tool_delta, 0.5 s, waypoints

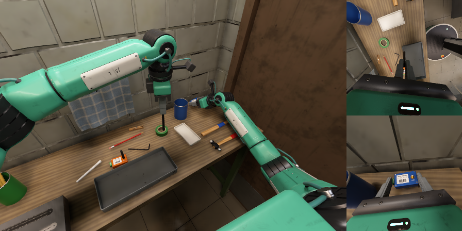R 131 553 758, -53 53 66, 78 1 62, 69. L -36 344 424, 0 100 -1, 12 -1 -99, 6. Base. Head -24 41. Camera 588, 0 66 75, 100 0 0

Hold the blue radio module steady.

R489468395513495490490 L500501499500500500494 B500500500 E497499
